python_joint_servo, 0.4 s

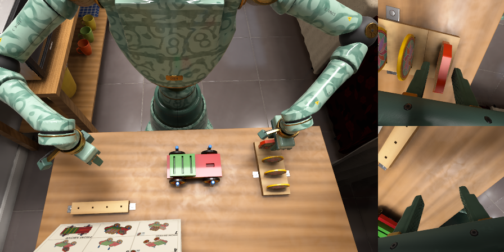R joints 54 53 -61 111 104 -114 120, 420 -266 169, 0 1 -100, -53 -85 -1, 60. L joints 44 72 -73 113 85 -80 -21, 337 369 76, -1 1 -100, -100 -3 1, 38. Torso joints 380. Base. Camera 640 38 885, -42 2 -91, 1 100 1
right.servo_j([0.937, 0.923, -1.057, 1.938, 1.815, -1.986, 2.103])
right.gripper.move(0.060)
left.servo_j([0.763, 1.258, -1.272, 1.971, 1.491, -1.399, -0.372])
left.gripper.move(0.038)
torso.move(0.380)
base.move(0.000, 0.000, 0.000)

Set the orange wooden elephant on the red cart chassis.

left.servo_j([0.762, 1.258, -1.272, 1.969, 1.488, -1.396, -0.374])
left.gripper.move(0.000)
base.move(0.000, 0.000, -0.001)
